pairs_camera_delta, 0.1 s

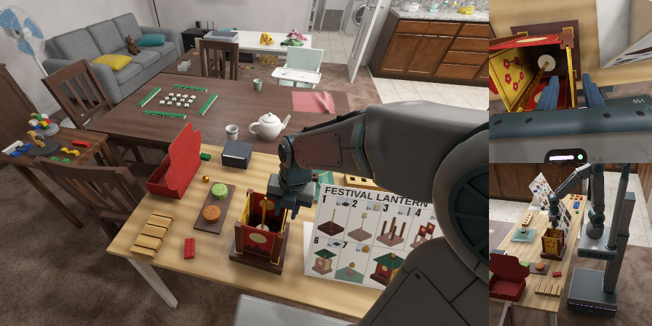R 113 136 602, 0 72 69, 96 20 -21, 34. Base. Camera 725, 0 -72 -69

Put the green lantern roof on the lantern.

position x=+4 y=-44 z=+6 rotation rx=-0.1 ry=+0.0 rz=+0.0 grip=+12 | base forward=+0 left=+0 turn_left=+0.0
